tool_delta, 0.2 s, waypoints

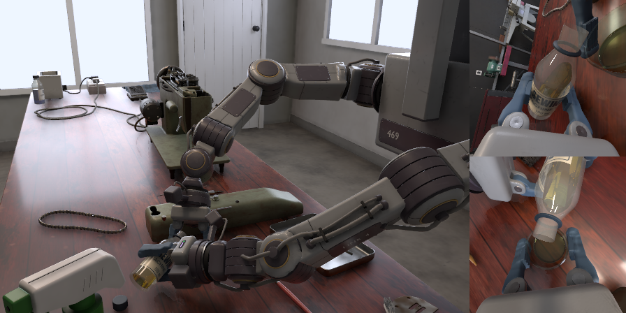R -86 443 675, -7 77 -63, -99 0 10, 54. L -135 417 611, -87 30 39, 36 93 7, 39. Camera 468, 0 34 94, 100 -1 0

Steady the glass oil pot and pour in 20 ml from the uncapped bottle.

R500500500500500500495 L499500501502497510496
